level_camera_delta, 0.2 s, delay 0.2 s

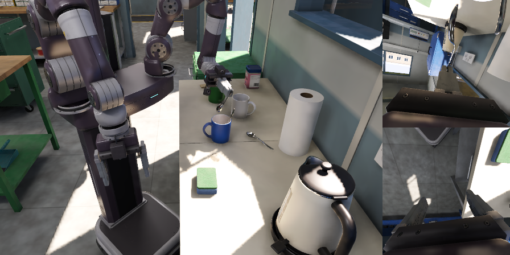R -173 481 506, 9 99 -11, 97 -6 25, 94. L 130 407 845, 31 15 -94, 94 10 33, 2. Camera 641, 0 55 84, 100 1 0

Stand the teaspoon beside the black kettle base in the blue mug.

R500500500 L497503519492506486498
